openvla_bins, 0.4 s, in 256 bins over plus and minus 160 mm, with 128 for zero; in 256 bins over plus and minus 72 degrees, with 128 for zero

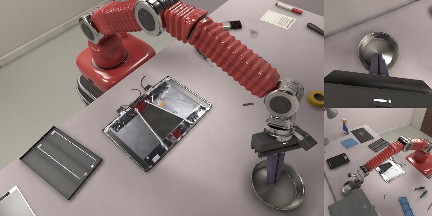R 331 209 673, 15 86 50, -97 21 -8, 3. Camera 720, -6 -58 -82

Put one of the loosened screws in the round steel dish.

128 127 127 128 128 128 16
